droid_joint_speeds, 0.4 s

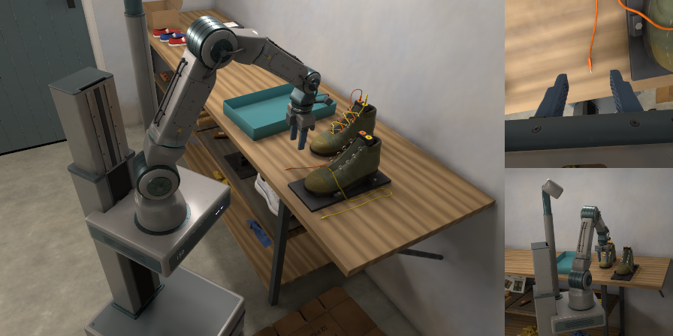R joints -48 21 13 104 -5 56 14, 309 411 115, 0 1 -100, 76 -65 -1, 49. Torso joints 451. Base. Camera 645 -578 820, -35 70 -62, 88 48 4

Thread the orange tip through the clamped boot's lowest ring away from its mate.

[0.00, 0.00, 0.00, 0.00, 0.00, 0.00, 0.00, 0.56, -0.091, 0.000, 0.000, 0.000]
